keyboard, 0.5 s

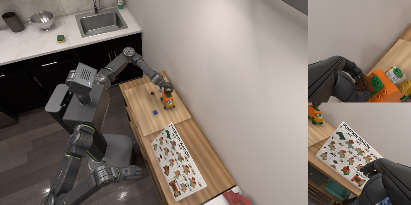R -104 916 169, 0 100 0, 94 0 33, 81, tips 13 -10 103, 18 89 104, 3 90 105, -11 90 102, -24 88 86. L 140 1094 828, 3 100 1, -96 3 -26, 26, tips 13 -18 104, 20 -58 105, 5 -57 105, -9 -35 47, -18 -35 43. Base. Camera 2068, 2 83 55, 100 -2 0

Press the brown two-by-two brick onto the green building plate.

L> d2 f6 i1 e1 x15
